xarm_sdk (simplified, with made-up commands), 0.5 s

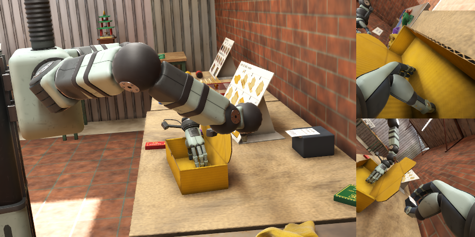R 528 -246 198, 26 51 -82, 38 73 58, 26, tips 13 20 104, 18 58 105, 4 59 105, -11 59 102. L 489 83 12, 3 -4 -100, 4 100 -3, 81, tips 13 12 102, 18 -89 104, 4 -89 105, -10 -90 102. Base. Camera 56 -1273 537, 26 93 -25, 95 -29 -7
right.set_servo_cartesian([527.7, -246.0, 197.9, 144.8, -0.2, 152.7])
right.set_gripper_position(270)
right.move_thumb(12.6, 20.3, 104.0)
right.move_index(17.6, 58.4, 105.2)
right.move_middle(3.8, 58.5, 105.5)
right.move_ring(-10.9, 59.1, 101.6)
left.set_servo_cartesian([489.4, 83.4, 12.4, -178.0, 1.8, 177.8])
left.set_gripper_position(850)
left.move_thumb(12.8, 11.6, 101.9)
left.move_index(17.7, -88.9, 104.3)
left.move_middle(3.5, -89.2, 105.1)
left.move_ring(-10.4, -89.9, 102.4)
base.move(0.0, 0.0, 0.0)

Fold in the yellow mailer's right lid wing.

right.set_servo_cartesian([511.8, -209.4, 140.6, 144.5, 0.0, 152.8])
right.move_thumb(12.4, 20.2, 104.0)
right.move_index(17.6, 58.2, 104.9)
right.move_middle(3.9, 58.4, 105.5)
left.set_servo_cartesian([486.3, 87.7, -5.0, -177.9, 0.9, 178.1])
left.set_gripper_position(773)
left.move_thumb(13.0, 6.5, 103.0)
left.move_index(17.7, -89.0, 104.3)
left.move_middle(1.8, -85.3, 107.2)
left.move_ring(-10.3, -89.9, 102.4)
